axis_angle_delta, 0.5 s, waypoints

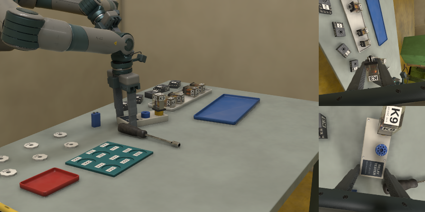R 505 -452 817, 7 4 -100, 43 -91 0, 71. L 536 -186 986, 49 -59 -64, 42 -49 76, 34. Camera 343 -2063 1340, 16 95 -28, 99 -16 1

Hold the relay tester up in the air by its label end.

right position: -0.1 0.0 2.0; rotation: 0.83 0.01 -0.57 0.1; gripper: 6.1
left position: 0.8 0.5 1.0; rotation: -0.73 0.67 0.11 6.6; gripper: 2.4
